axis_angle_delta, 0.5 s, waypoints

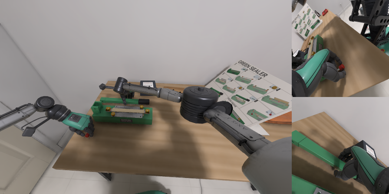R 652 23 32, 0 0 -100, 98 -22 0, 43, tips 15 18 125, 21 76 125, 4 76 125, -12 77 122, -28 79 109. L 441 225 15, -1 0 -100, 23 97 0, 15, tips 15 -26 124, 15 -68 126, 6 -44 75, -10 -40 66, -21 -39 59. Base. Head -10 33. Camera 149 -15 490, 74 -15 -66, -17 -98 2

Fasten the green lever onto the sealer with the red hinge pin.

right position: 0.0 0.0 0.0; gripper: 2.7; thumb: 0.0 0.7 0.0; index: 0.0 -0.9 0.0; middle: 0.0 -0.9 0.0; ring: 0.0 -1.0 0.0; little: 0.0 -0.9 0.0
left position: 0.0 0.0 0.0; gripper: 0.5; thumb: 0.0 -0.6 0.0; index: 0.0 1.0 0.0; middle: 0.0 0.0 0.0; ring: 0.0 0.0 0.1; little: 0.0 0.0 0.0
base: 0.0 0.0 0.0
